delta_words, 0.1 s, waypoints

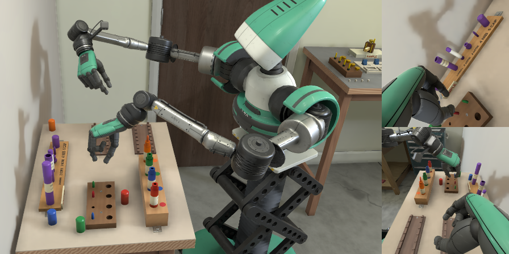R -230 657 1321, 57 82 -4, -7 0 -100, 21, tips 15 22 124, 15 72 126, 7 43 74, -10 40 66, -22 39 60. L -198 735 1017, -10 96 -26, 100 8 -5, 8, tips 15 -31 125, 16 -63 125, 6 -43 72, -10 -41 65, -22 -39 59. Base. Camera 843, 5 51 86, 100 -9 0

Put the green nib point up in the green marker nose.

R right 0 tipaway 0 open 1t500500500i500501499m500500500r500500499l500500500 L left 17 down 44 near 15 tipnear 4 tipleft 1 open 1t500500500i499500501m500500502l500500500 B500500500
